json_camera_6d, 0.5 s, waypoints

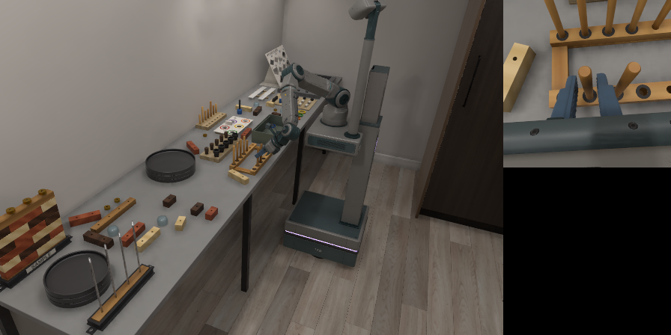R 35 -67 1918, -67 45 58, 40 -44 80, 22. Base. Camera 980, 3 -87 -50
{"arm": {"position": [0.035, -0.067, 1.918], "rotation": [-0.623, -0.774, -0.119, 0.398, -0.443, 0.803], "gripper": 0.022}, "base": [0.000, 0.000, 0.000]}

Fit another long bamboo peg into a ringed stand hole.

{"arm": {"position": [0.028, -0.155, 1.921], "rotation": [-0.628, -0.770, -0.118, 0.397, -0.446, 0.802], "gripper": 0.022}, "base": [0.000, 0.000, 0.000]}
